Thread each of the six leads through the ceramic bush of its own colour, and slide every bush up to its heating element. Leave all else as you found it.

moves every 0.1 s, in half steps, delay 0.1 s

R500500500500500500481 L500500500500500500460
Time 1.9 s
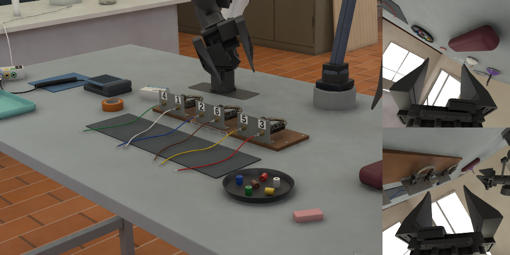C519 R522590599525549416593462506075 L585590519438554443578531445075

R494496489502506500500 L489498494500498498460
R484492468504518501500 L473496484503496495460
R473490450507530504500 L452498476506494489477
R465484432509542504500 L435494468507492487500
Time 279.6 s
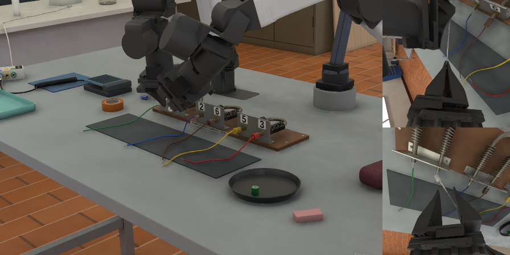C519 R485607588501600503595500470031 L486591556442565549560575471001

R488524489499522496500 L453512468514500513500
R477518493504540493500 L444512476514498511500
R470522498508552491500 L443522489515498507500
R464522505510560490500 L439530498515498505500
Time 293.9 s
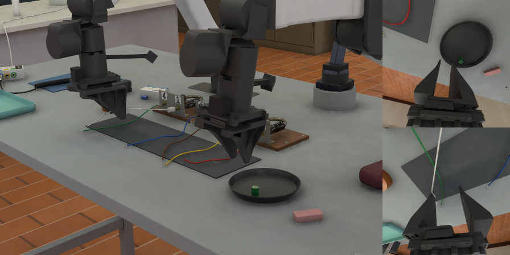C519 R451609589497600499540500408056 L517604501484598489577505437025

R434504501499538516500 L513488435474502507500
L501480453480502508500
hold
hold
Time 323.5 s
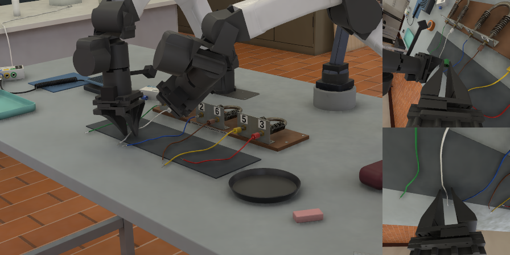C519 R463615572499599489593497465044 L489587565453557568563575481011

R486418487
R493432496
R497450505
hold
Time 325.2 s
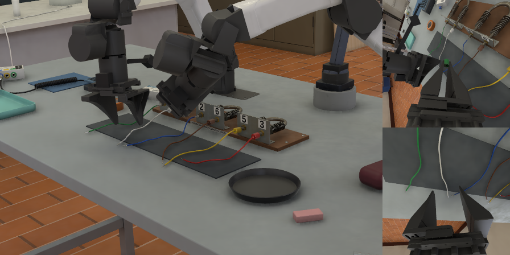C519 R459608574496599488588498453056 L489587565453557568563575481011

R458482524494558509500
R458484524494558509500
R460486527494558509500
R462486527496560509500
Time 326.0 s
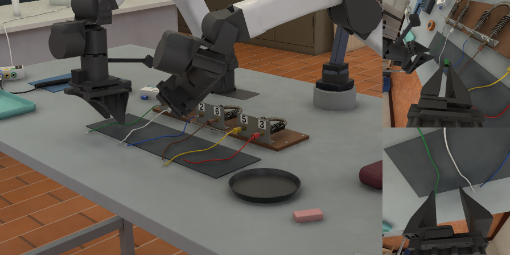C519 R450609583491599494555500416056 L489587565453557568563575481011

R473484533501554506500
R482484531501546504500
R489484524501534504500
hold
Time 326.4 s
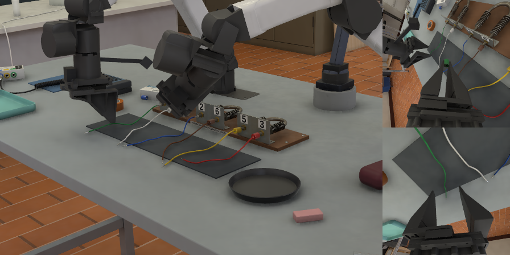C519 R446609586489599497534500406056 L489587565453557568563575481011

hold
hold
hold
hold
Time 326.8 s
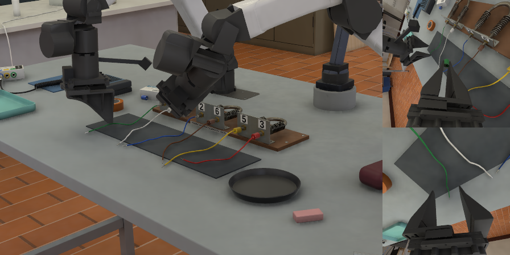C519 R446610587489599497529501404056 L489587565453557568563575481011

hold
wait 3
R492518509502506502464
R485550505
R483560503504506503500
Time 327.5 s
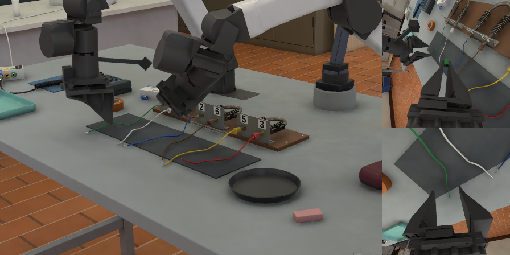C519 R446610587489599498529501404034 L489587565453557568563575481011

R482560500
R485556501
R491550504
R493544507
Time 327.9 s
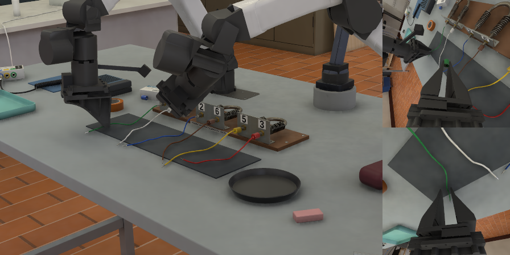C519 R445615587489599498528501404020 L489587565453557568563575481011

R493540507
hold
R493540507
hold
hold
R493540507502504500480
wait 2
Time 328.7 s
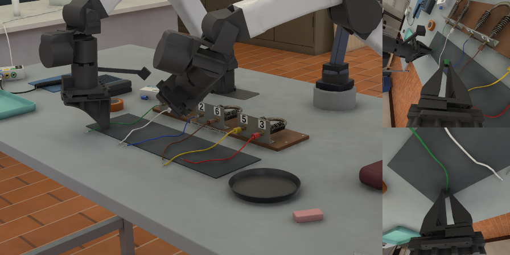C519 R445616588488599498527502404000 L489587565453557568563575481011

hold
hold
hold
hold
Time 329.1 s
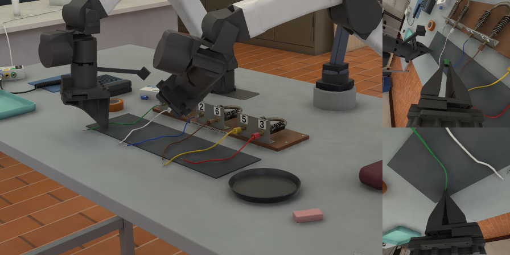C519 R445616588488599498527502404000 L489587565453557568563575481011

R502500498493490503500 L496458499502500511500
R509464496485478505500 L490464500
R519446496478462508500 L485478501505498507500
R528436493473452511500 L483490505507498504500
R531434488469444512500 L478492508
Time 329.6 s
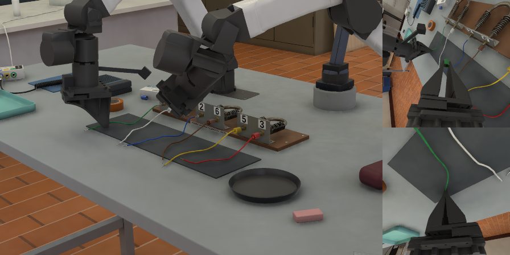C519 R446614588488599495535499406000 L489587566453557568563575481011

R528444483466440516500 L478494508507498504500
R529462479467438514500 L476494509507498504500
R531474478469436514500 L476496509508498502500
R531478476469436514500 L476498509508498502500
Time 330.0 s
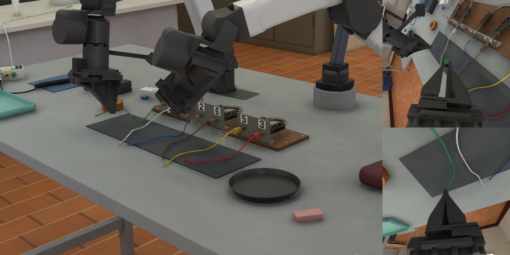C519 R451607589487597480556491418000 L488586566452555568564575483011

R530474473466436516500 L475500511508498500500
R530470471466436516500 L479504512508498500500
R530468473464436517500 L481506514508498500500
R534468474466436518500 L482508517508498500500
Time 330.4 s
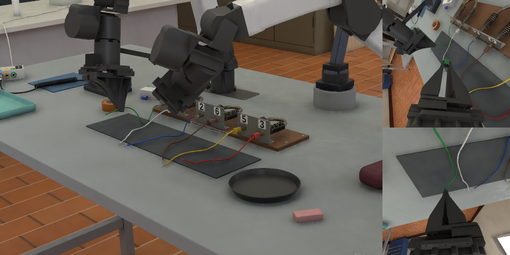C519 R456605588490594467575486436000 L486585566451555568564575486011

R537470477466436516500 L484514517509498498500
R539470477466436516500 L490522518509498494500
R539470477466436516500 L494532519512500490500
R539472479466436516500 L496536520510500490500
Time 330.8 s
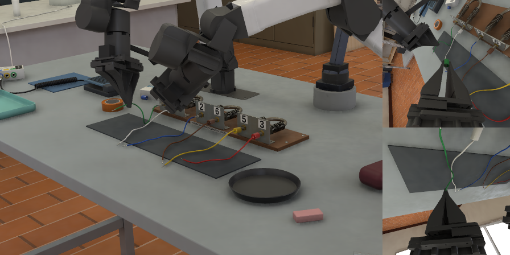C519 R461603587495589454590484460000 L485584567449553568564576488011

R541472480466436516500 L496540522511500488500
R541474480467436514500 L493542523
R542474482467436514500 L491542523508498489500
R549474488469436510500 L489542522506496491500
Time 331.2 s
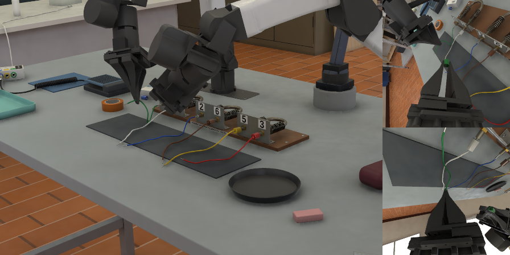C519 R466600586505583444598485486000 L484585568450553568566574491011

R556476495472436509500 L488540520
R558476497472438509500 L486538518504496493500
R561478502472438507500 L484534517501496494500
R562480504474438505500 L484536517501496494500
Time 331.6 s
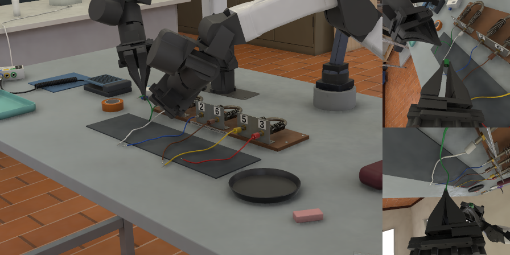C519 R471597584516576437599490513000 L484586570450553569567573493011

R560480504474438505500 L484538517
R551476500474442507500 L484540517501496494500
R541470498476450507500 L487542516
R531470498480462506500
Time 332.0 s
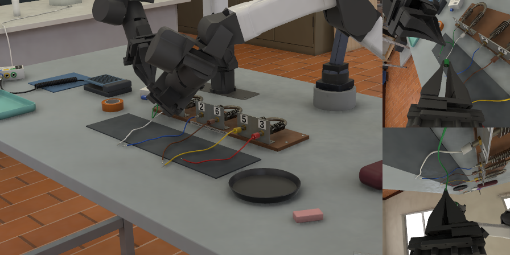C519 R476596584529571435593497538000 L482586572449552569567574494011

hold
hold
hold
hold
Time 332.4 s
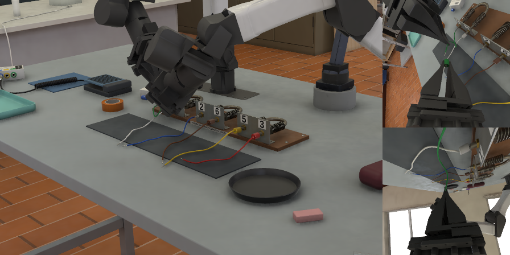C519 R478595584535568436588500548000 L482585572449552569567574494011

hold
R505476495
hold
hold
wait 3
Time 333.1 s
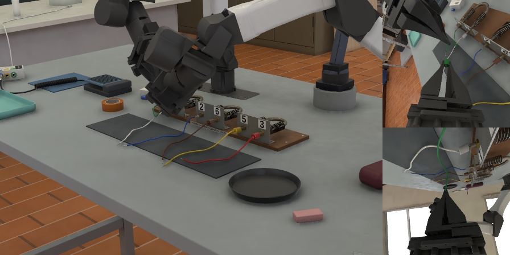C519 R479595584536568436587500549000 L482585572449552569567574494011

R504476491487490504500 L500512510504504501500
R503476484482484507500 L503484515507510507500
R506474481478478510500 L507474518508512510500
R506474479475476511500 L510470520510514510500
R506474481478478510500 L509474518510514510500
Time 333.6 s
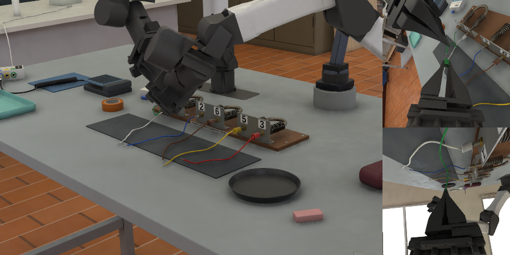C519 R479594583538566435584505554000 L482584573450549571566575495011

hold
L504482513
hold
hold
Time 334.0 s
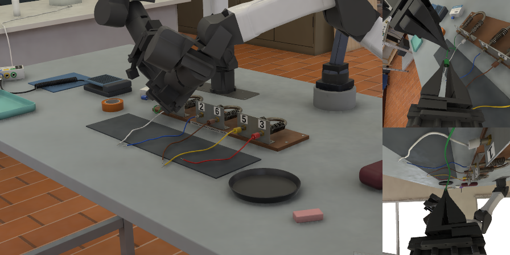C519 R479593582540564434581510558000 L483583574451547573565576495011

hold
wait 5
R504482491492498498500 L496488507502502502500
R506482489491496496500 L497484505504498499500
hold
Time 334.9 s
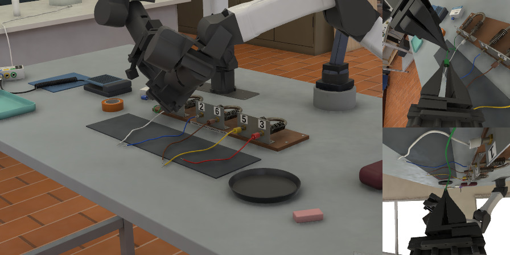C519 R480593582541563434580510559000 L483583574451547574565576495011

R506482491
hold
hold
hold
hold
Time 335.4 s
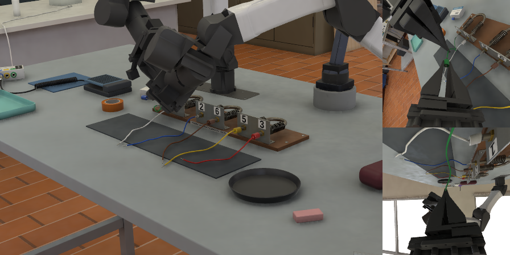C519 R480593581542561433580510559000 L483582574451547574566575497011

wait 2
R504484491492498498500 L494488501500498500500
R506482489491498496500 L490490498498494500500
hold
R504484491
L490490498
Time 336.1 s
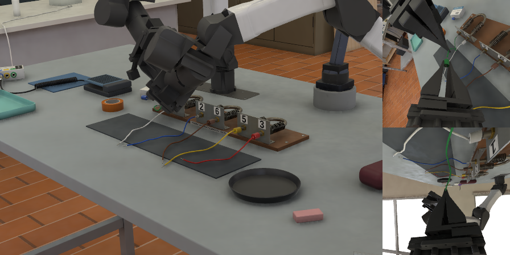C519 R481592581543560433580509559000 L483582574451547573567574497011

hold
hold
hold
hold
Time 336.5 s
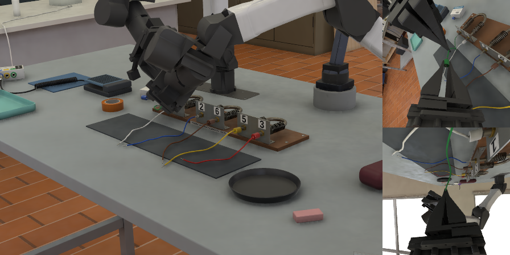C519 R481592581543560432580509559000 L483583574451547573567574498011

hold
R508482489491496496500 L503482505500506508500
R513476488487496491500 L511476508504512513500
R513476488 L512476511503514515500
R510478490489496494500 L512476511
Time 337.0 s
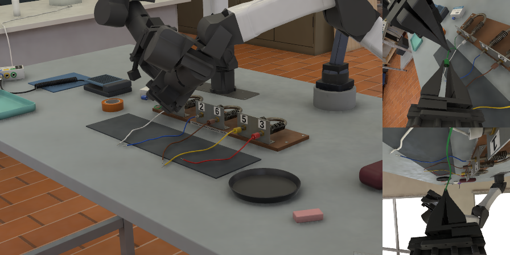C519 R482591580545558432580509560000 L483582574451546574566575497011

hold
hold
L505482505
hold
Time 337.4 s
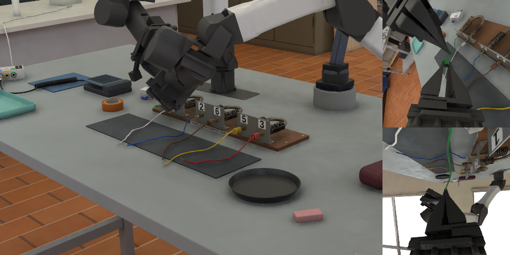C519 R482591580546556431579509560000 L484582574452545576564577495011

R501486494494498499500
hold
hold
hold
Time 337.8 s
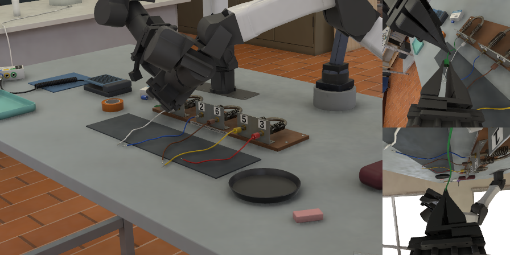C519 R482590580546556431579509560000 L484581574452544576564577495011

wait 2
R499490494494498501500 L495490513498498500500
R499490496493496503500 L490498520495494495500
R497490493493496505500 L484502527492490490500
L483506533490490490500
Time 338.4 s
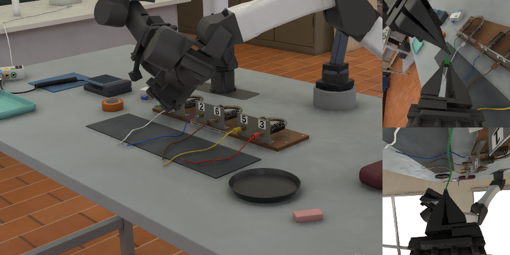C519 R482590580546556431579509560000 L483582575452546575565576495011

L486502530491490492500
L488498518
hold
hold
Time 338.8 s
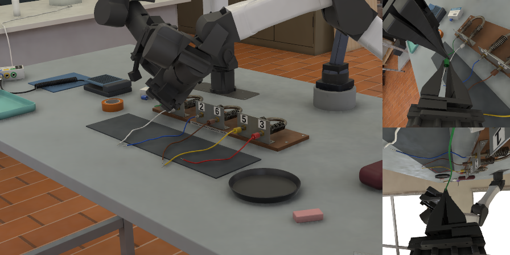C519 R482590580546556431579510561000 L482584579452550572569573495011

hold
hold
hold
hold
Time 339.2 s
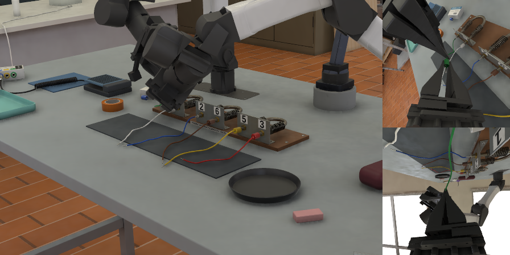C519 R482590580546556431579510561000 L482584579452550572569572495011

hold
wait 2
R503504496491496496500 L505488503491494496500
R509516498488492489500 L515486507486490491500
R516522499481488484500 L520488510476484487500
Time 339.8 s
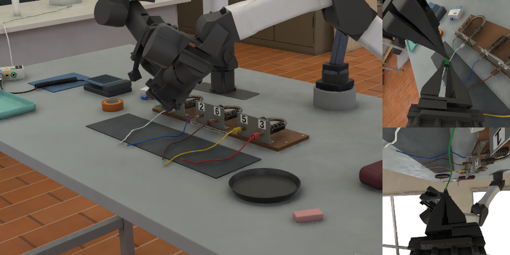C519 R482590580546555431579510561000 L482584579452551572569572495011

R526524501476484477500 L526488511467478483500
R529518498470480476500 L528486512461476482500
R524508493466480479500 L525484507460474484500
R515494487464480485500 L524486503462474484500
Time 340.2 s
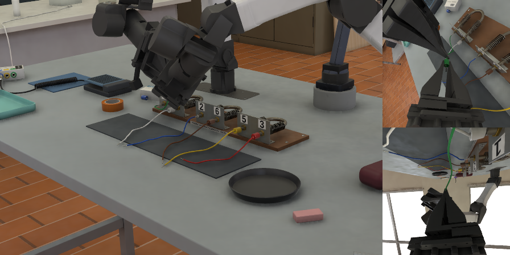C519 R484594580554546430576509565000 L484585580451562561574567491011

R507484485465484491500 L524490501468478485500
R501480486471488494500 L522492502476484487500
hold
L518490504491492492500
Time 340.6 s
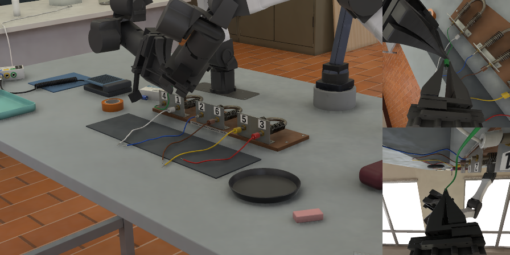C519 R485594579561535429572514568000 L485584580449572547577562489011

hold
hold
hold
R494484489
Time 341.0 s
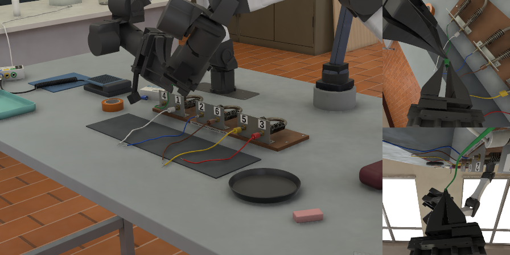C519 R486593579562533429570517569000 L485585579448573544578562489011

hold
hold
hold
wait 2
R498486491 L507482507503494496500
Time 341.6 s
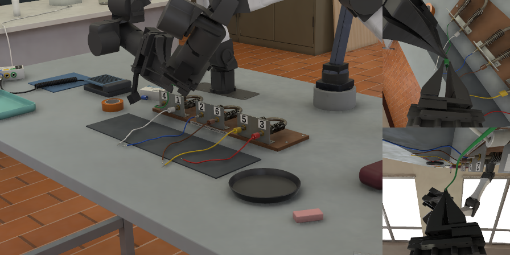C519 R486593579562533429570517569000 L485585579448573544578561489011

R499486494 L497480505505490495500
R502484492491500496500 L495480505509486494500
L493478505510484492500
hold
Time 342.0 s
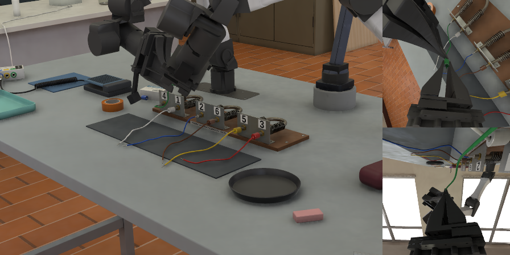C519 R486593579562532429570517569000 L485585579448573544580560493011

L495480503505490495513
hold
L497482504
R499490496 L497484504502496500500
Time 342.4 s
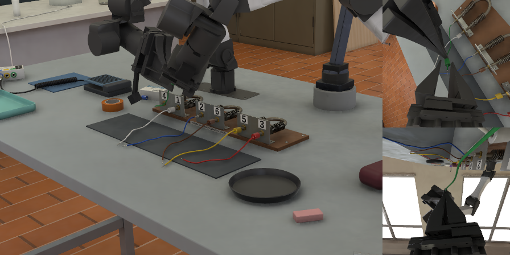C519 R486592579562531428571517569000 L484584579448573544581559498024

L499486504
hold
hold
hold
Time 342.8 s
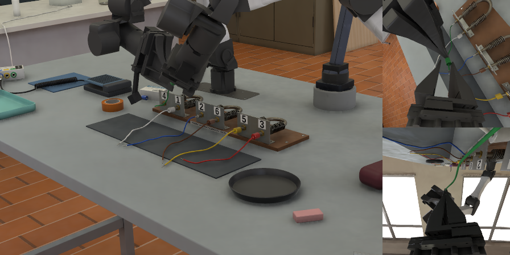C519 R486592579562531428571517569000 L484584579448573544581558499024

hold
hold
R491498502502504500500 L502488502494506507500
R486504509508506500500 L504490503489514512500
R481506513510508500500 L505492503485520515500
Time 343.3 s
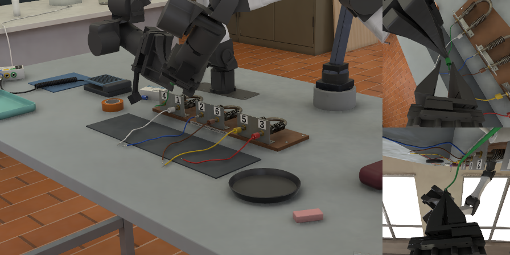C519 R486592579562531428571517569000 L484584579448573544581559498024

R479508514512510500500 L507492504482524517500
R482508511 L505490503485520515500
R488506508510506500500
hold
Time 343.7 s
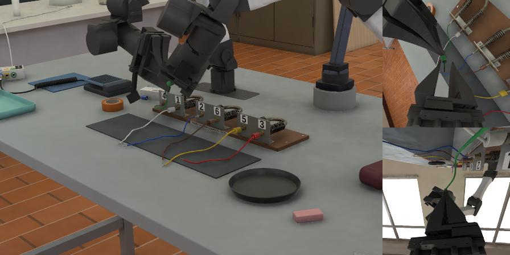C519 R484593580560533427573514567000 L485584579448573544577562488024

hold
hold
L499486504497504505476
hold
